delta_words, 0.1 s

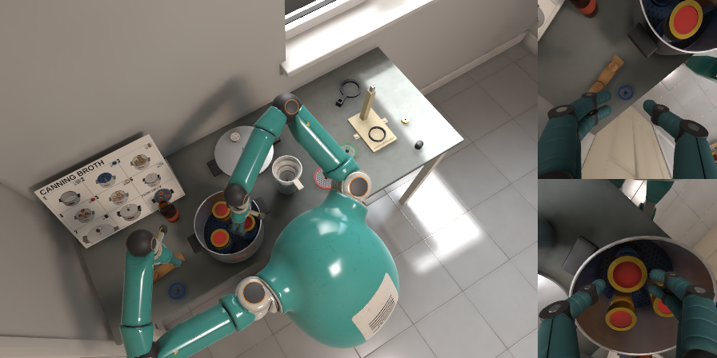R -152 1277 407, 0 100 -1, -33 -1 -95, 60, tips 0 -39 145, 12 38 146, -12 38 146. L -384 1202 251, 0 100 1, 96 1 -27, 43, tips 0 31 145, 12 -30 146, -12 -30 146. Base. Camera 1424, -5 92 40, 100 5 0

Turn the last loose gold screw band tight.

R right 1 near 1 ccw 28 close 10t500510499i500492499m500492499 L right 0 open 1t500500500i500500500m500500500 B500500500
